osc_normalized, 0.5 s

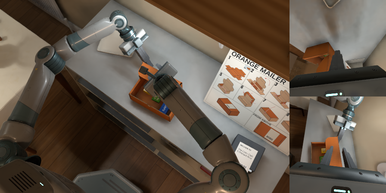R 677 29 208, 40 54 -74, 91 -21 35, 39. L 741 113 77, -7 -61 -79, 100 -10 -1, 0. Base. Camera 263 -349 1263, 26 30 -92, 60 -80 -9

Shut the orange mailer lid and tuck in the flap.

[-0.295, 0.047, -0.167, 0.004, 0.004, 0.046, 0.45, -0.159, -0.255, -0.156, -0.097, 0.009, -0.134, 1.00, 0.000, 0.000, 0.000]
